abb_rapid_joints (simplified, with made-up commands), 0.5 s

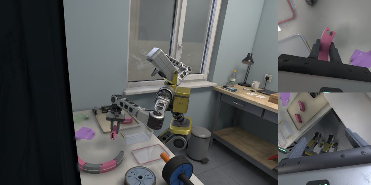R joints 57 118 -8 130 -34 82 18, 240 -267 329, 38 40 -83, 37 -89 -26, 110. L joints 108 98 -100 121 -98 104 123, 294 465 102, -3 19 -98, 98 21 1, 26. Torso joints 301. Base. Camera -124 1368 705, 27 -91 -32, -95 -31 6
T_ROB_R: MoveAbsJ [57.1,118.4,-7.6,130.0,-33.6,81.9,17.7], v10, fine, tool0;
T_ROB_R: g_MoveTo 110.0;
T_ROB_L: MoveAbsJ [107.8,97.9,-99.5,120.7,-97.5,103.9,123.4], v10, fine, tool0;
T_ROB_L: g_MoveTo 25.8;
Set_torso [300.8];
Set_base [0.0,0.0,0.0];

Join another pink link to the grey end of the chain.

T_ROB_R: MoveAbsJ [56.7,118.4,-7.0,129.7,-33.5,82.1,17.8], v10, fine, tool0;
T_ROB_L: MoveAbsJ [99.4,108.2,-94.8,124.6,-104.4,109.6,133.8], v200, fine, tool0;
T_ROB_L: g_MoveTo 0.2;
Set_torso [299.0];
Set_base [-0.2,0.0,0.0];
